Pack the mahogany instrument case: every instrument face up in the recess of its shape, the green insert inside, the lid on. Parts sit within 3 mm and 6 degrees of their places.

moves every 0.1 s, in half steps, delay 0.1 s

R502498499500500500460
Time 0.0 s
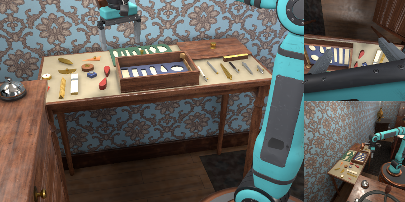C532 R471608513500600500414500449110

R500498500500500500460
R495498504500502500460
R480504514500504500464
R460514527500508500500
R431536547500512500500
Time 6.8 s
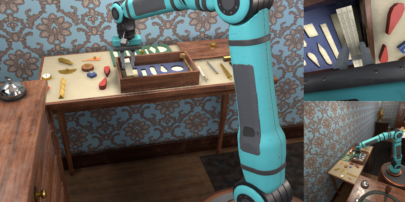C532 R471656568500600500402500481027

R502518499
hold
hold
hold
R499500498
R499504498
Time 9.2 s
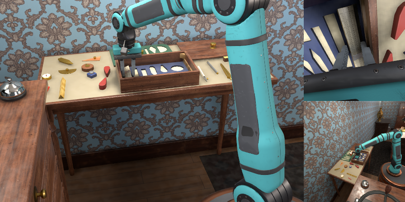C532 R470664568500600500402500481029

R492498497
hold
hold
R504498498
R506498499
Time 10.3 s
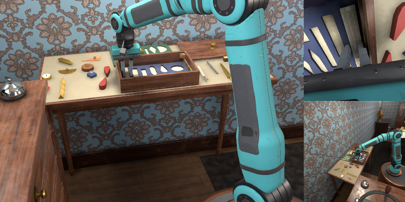C532 R469664567500600501402500481019

R502458499
R502440499
R502432499
R498436501498502501500
R486456508498508501500
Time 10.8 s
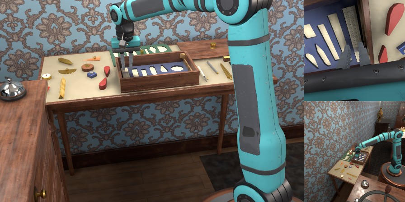C532 R469655567500600501402500481019

R469474519498516501500
R437490535500530500500
R407496551500544500500
R378502564500558500500
R362508574500566500500
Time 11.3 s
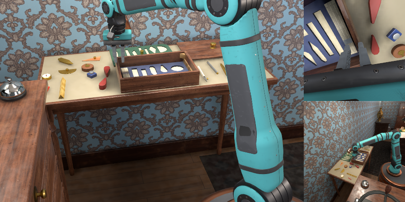C532 R456651575500600500400500503019

R355520577500570500500
R357532576501570502500
R370542568501562502500
R390542559501552502500
R426532540500536500500
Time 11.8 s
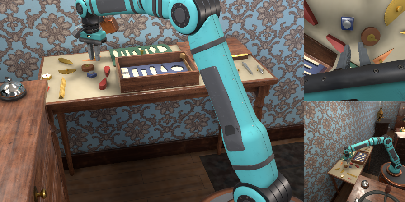C532 R431657589500600500410500544019

R454520525500522500500
hold
R494500505501504502500
hold
hold
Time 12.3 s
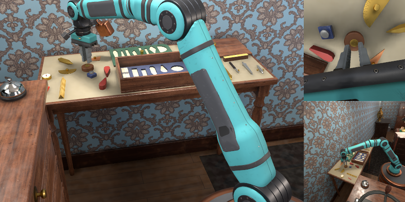C532 R423660594500600500417500556019

R502498499
hold
R502498499500500500540
R502500499500500500540
R502504499500500500540
R503510497500500500525
R503516497
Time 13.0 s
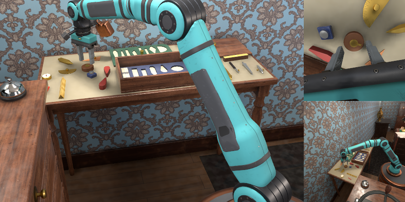C532 R423661594500600500417500556061

R503520497
R502522499
R502522499
R502520499
R504516498
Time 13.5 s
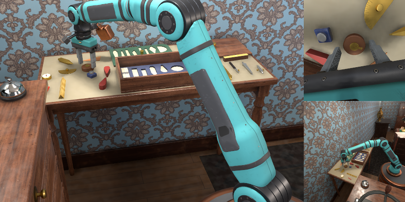C532 R423666593500600500417500556068

R504510498
hold
hold
hold
R502498499501500502481
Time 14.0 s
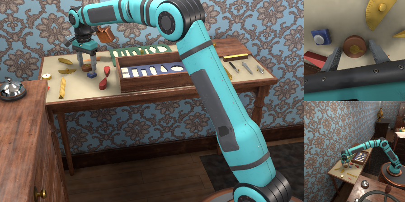C532 R423668593500600500417500556068

hold
hold
R502496499500500500496
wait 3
R503492501
R503486501
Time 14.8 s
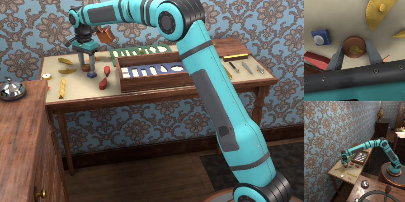C532 R423668593500600500417500556051

R503472501
R504454498
R508434499
R521422497500502500500
R549420497500504500500
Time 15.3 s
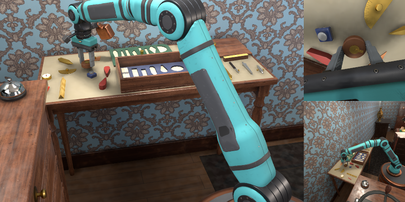C532 R423662593500600500417500556051

R583426495500506500500
R622446493500508500500
R650464491500512500500
R668482492500512500500
R674490491500514500500
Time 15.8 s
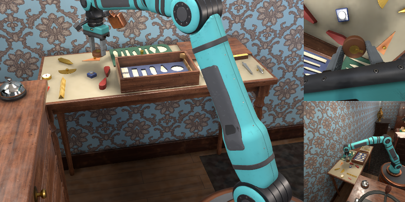C532 R440650592500600500420500560051

R678494490500512500500
R678496490499512498500
R678496490501512497500
R678498490501514497500
R678498490501514497500
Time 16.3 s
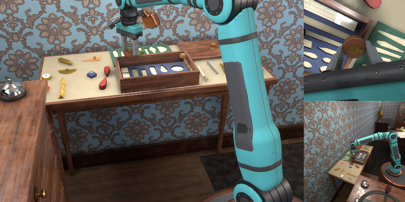C532 R479649590499600500426499567051

R678500490499514498500
R671512490499512498500
R659528492500512500500
R628550492502510499500
R596564494
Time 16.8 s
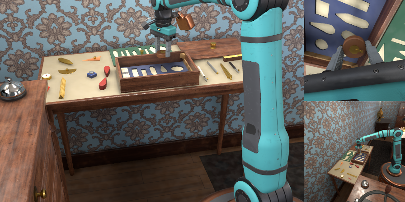C532 R510651588499600500432499573051

R557558496501504497500
R530542498
R511520500
R504508498
hold
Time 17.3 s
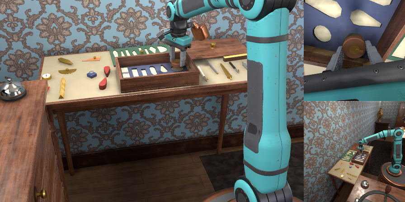C532 R523661587500600500435500576051

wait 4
R499498498
R497498497
hold
hold
hold
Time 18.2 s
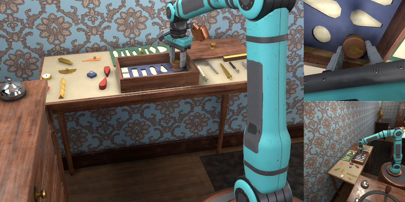C532 R522662587500600500435500576051

hold
R501500497
R501502497
R501508497
R502514499
R500516500
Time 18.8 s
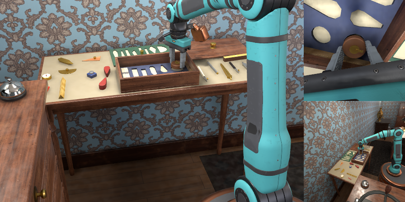C532 R522663587500600500435500576051

R500514500
R499510498
hold
hold
hold
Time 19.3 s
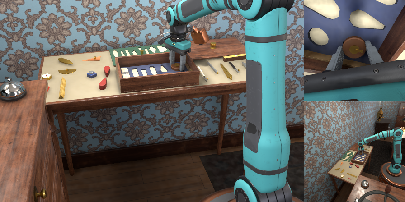C532 R522666587500600500435500576051

hold
R501498497500500500510
R501498497500500500504
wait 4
R500492500
R500482500
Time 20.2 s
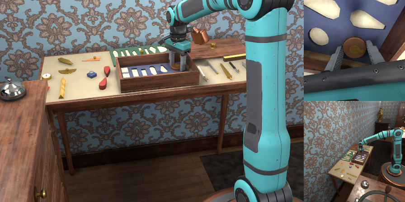C532 R522666587500600500435500576055

R499460498
R501440497
R501426497
R502428499
R511444504500502500500
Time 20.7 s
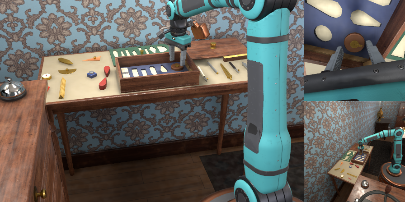C532 R522658587500600500435500576055

R524464509500504500500
R553482520500510500500
R583492533500514500500
R613496545500520500500
R634498553500524500500
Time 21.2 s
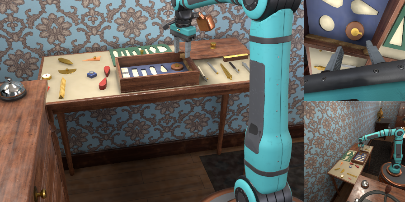C532 R531651590500600500439500579055

R645498557500526500500
R650498559499528498500
R653504560501528497500
R653510560501528497500
R650522559501528497500
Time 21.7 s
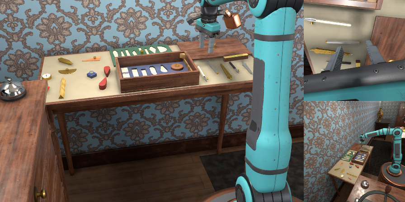C532 R561651602499600500455500589055

R646534556499526498500
R629542551499524498500
R607540542502520499500
R574530528
R544518515502508499500
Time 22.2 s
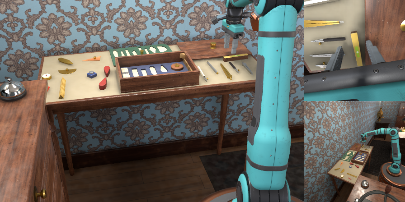C532 R585658612499600499469500595055

R520508506
hold
hold
hold
hold
R501500497499500498468
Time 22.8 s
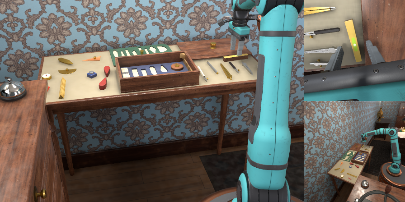C532 R591661614499600500473500596055

R502504499
R504512498
R504518500
R504524498
R502526499
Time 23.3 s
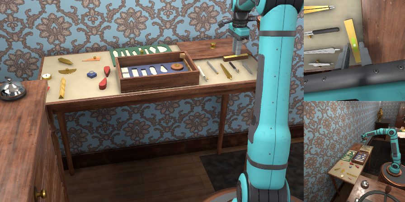C532 R592663614500600500473500596023

R501524497
R501520497
R501512497
R499506498
hold
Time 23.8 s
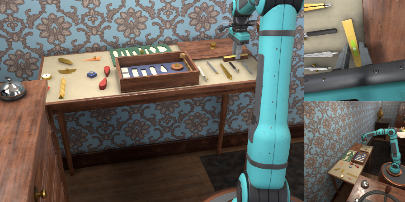C532 R592668614500600499473500596023

hold
hold
R499496498502500499491
hold
hold
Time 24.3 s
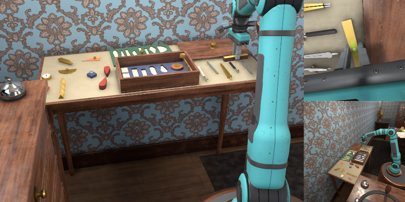C532 R592668614500600500473500596017

hold
R499498498500500500496
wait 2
R501496497
R501492497
R501486497
R499476498
R494464496500498500500
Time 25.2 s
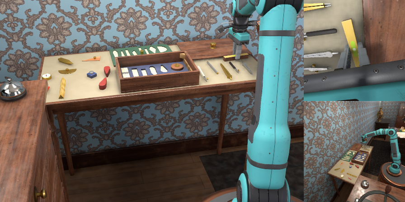C532 R592667614500600500473500596017

R488452492500494500500
R466442483500486500500
R438436471500474500500
R403436456500462500500
R377440446501450502500
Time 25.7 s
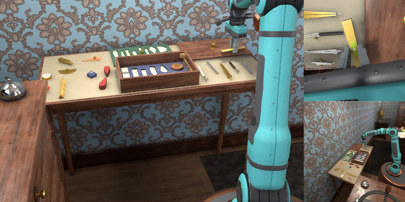C532 R586657612501600500464500593017

R359450437501442502500
R351462434501438502500
R348474431500438500500
R345484430500438500500
R345492430498438501500
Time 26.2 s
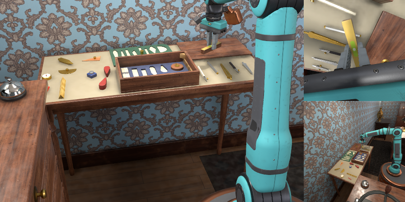C532 R557649600501600501430500571017

R345496430499436503500
R345498430499436503500
R345498430499436503500
R345498430501438502500
R344502432501438502500
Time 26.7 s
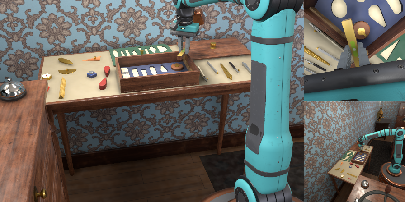C532 R526649587501600500406501534017

R346516432499438503500
R349534434498438501500
R365554440498446501500
R387564450498454501500
R422556463499468503500
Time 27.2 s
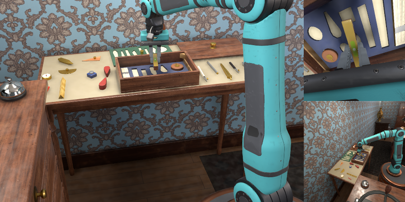C532 R494656574501600500401501490017

R454540477499480503500
R480522489
hold
hold
hold
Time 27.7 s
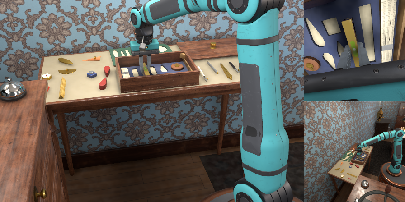C532 R488662571500600500402500481017

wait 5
R502500499
R502504499
R502510499
R502514499
R502516499
R501516497
